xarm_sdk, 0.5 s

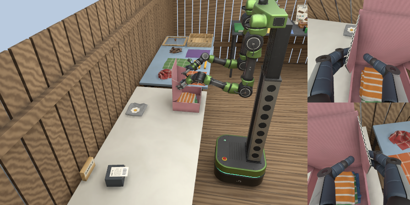R 602 -123 255, 82 -3 -57, -3 -100 0, 26, tips 0 -19 142, 12 22 145, -12 25 145. L 602 125 255, 82 2 -58, 3 -100 1, 26, tips 0 19 142, 12 -23 145, -12 -25 145. Base. Camera 305 1863 1299, 24 -79 -56, -97 -24 -7
right.set_servo_cartesian([602.1, -123.4, 255.1, 179.8, -55.0, -1.6])
right.set_gripper_position(173)
right.move_thumb(0.0, -19.0, 142.1)
right.move_index(11.5, 22.4, 145.0)
right.move_middle(-11.5, 25.0, 145.3)
left.set_servo_cartesian([602.4, 124.6, 255.0, 179.5, -54.8, 1.9])
left.set_gripper_position(177)
left.move_thumb(0.0, 19.4, 142.3)
left.move_index(11.5, -22.9, 144.9)
left.move_middle(-11.5, -25.0, 145.0)
base.move(0.0, 0.0, 0.0)

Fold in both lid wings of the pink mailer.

right.set_servo_cartesian([573.5, -124.3, 241.1, 179.8, -65.3, 0.2])
right.set_gripper_position(38)
right.move_thumb(0.0, -9.1, 140.3)
right.move_index(11.5, 12.2, 142.9)
right.move_middle(-11.5, 15.2, 143.3)
left.set_servo_cartesian([573.2, 125.9, 241.3, 179.0, -65.4, 0.6])
left.set_gripper_position(43)
left.move_thumb(0.0, 9.4, 140.1)
left.move_index(11.5, -13.6, 143.3)
left.move_middle(-11.5, -15.0, 143.7)
base.move(0.0, -0.1, 0.0)
